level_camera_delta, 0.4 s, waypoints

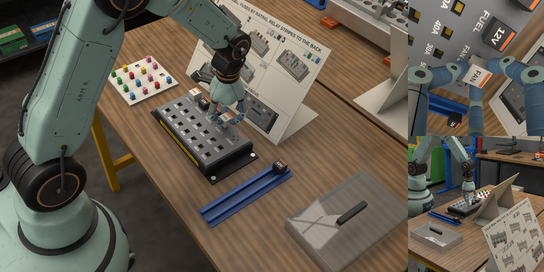R 58 774 738, 0 100 1, 82 -1 58, 25, tips 0 -18 145, 20 11 146, -18 11 146. Base. Camera 861, 0 76 66, 100 0 0

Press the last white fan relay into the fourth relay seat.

R500502499501501499485t500512495i481492490m519492490
